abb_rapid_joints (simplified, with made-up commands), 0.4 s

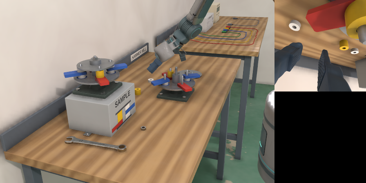R joints 30 41 106 -93 -29 63, 656 -221 89, 64 19 -74, -19 98 9, 37. Torso joints 179. Camera 174 982 530, 39 -84 -39, -91 -40 -4
MoveAbsJ [29.9,40.9,105.6,-92.6,-29.2,62.5], v10, fine, tool0;
g_MoveTo 36.7;
Set_torso [179.5];

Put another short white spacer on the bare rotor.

MoveAbsJ [30.7,47.5,99.8,-80.4,-23.9,60.1], v200, fine, tool0;
